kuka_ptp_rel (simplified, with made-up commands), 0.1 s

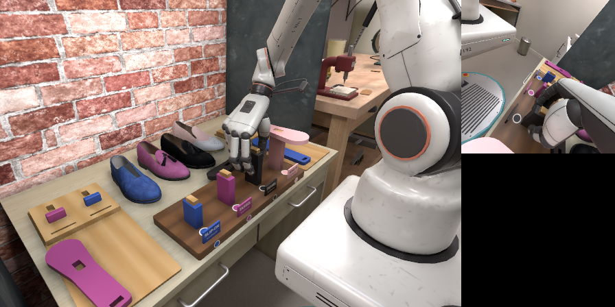R joints 26 25 116 11 75 -157, 442 -89 91, -8 -5 -100, -2 100 -5, 32, tips 22 40 176, 34 93 178, 9 93 178, -14 57 90, -31 57 79. Torso joints 508. Base. Camera 28 453 495, 60 -64 -48, -73 -68 0

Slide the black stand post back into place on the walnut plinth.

PTP_REL {A1 0.26, A2 -0.65, A3 0.27, A4 0.13, A5 0.40, A6 -0.58}
GRIP(33.0)
